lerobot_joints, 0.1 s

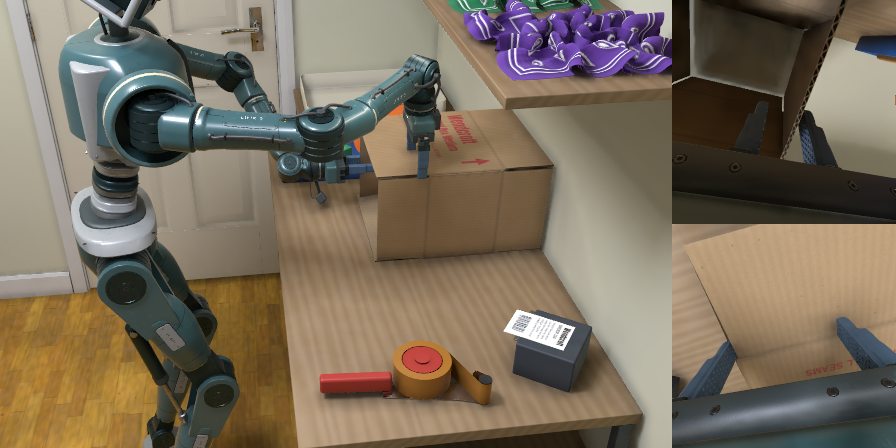R joints 86 29 -78 61 85 -93 45, 602 -209 1037, 3 8 -100, 23 97 8, 110. L joints 67 18 -119 82 142 68 -49, 596 37 907, 97 -24 -1, 24 97 -1, 35. Torso joints 449. Base. Camera -88 -1608 1828, 29 80 -53, 94 -34 -1
{"right_j1.pos": 86.0, "right_j2.pos": 28.9, "right_j3.pos": -77.7, "right_j4.pos": 60.7, "right_j5.pos": 84.8, "right_j6.pos": -93.4, "right_j7.pos": 44.7, "right_grip.pos": 100, "left_j1.pos": 66.5, "left_j2.pos": 18.5, "left_j3.pos": -118.6, "left_j4.pos": 81.6, "left_j5.pos": 141.7, "left_j6.pos": 67.7, "left_j7.pos": -49.3, "left_grip.pos": 32, "t1.pos": 448.5, "forward.pos": 0.0, "left.pos": 0.0, "turn_left.pos": 0.0}

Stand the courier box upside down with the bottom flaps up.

{"right_j1.pos": 84.8, "right_j2.pos": 29.4, "right_j3.pos": -77.3, "right_j4.pos": 60.7, "right_j5.pos": 85.5, "right_j6.pos": -92.0, "right_j7.pos": 44.2, "right_grip.pos": 100, "left_j1.pos": 66.6, "left_j2.pos": 18.2, "left_j3.pos": -118.6, "left_j4.pos": 81.4, "left_j5.pos": 141.5, "left_j6.pos": 67.2, "left_j7.pos": -49.3, "left_grip.pos": 0, "t1.pos": 448.1, "forward.pos": -0.1, "left.pos": 0.0, "turn_left.pos": 0.0}
